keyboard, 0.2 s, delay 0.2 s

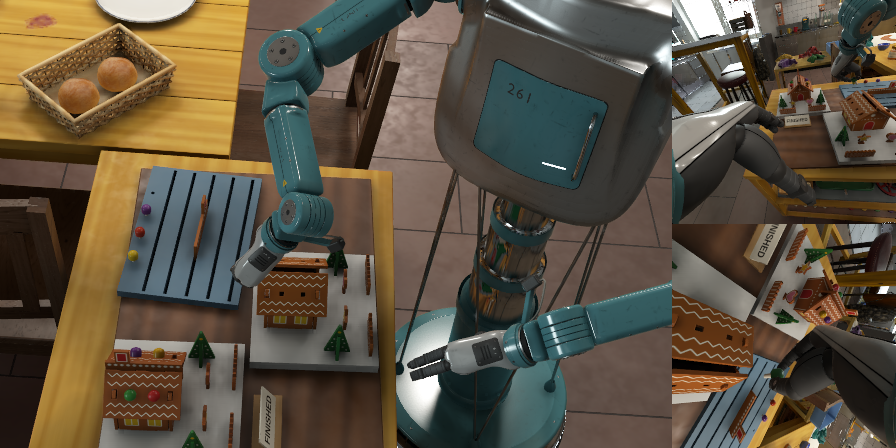R -42 1445 1214, -23 69 69, -57 48 -67, 5, tips 15 33 124, 15 61 125, 7 44 63. L 286 1382 985, -20 87 46, 92 1 39, 96, tips 15 12 123, 21 -106 124, 4 -106 125. Base. Camera 1624, 6 74 67, 100 -8 0

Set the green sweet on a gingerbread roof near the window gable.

R> d23 f12 s14 i1 q1 x5
